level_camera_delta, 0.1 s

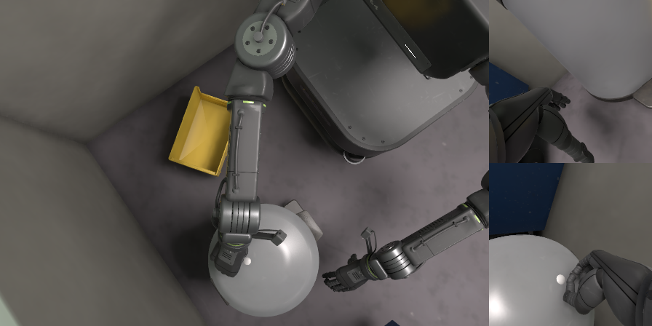R -6 839 -122, 20 98 -5, -46 5 -89, 0, tips 13 35 90, 16 41 91, 5 38 53, -9 36 48, -18 35 43. L 267 1069 -181, 0 100 0, 81 0 58, 81, tips 13 10 103, 18 -89 104, 3 -90 105, -11 -90 102, -24 -88 86. Camera 1225, 0 99 10, 100 0 0

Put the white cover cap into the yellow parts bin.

R501504499500500500501t504511493i503490492m500501498r500501498l500501499 L500500500500500500500
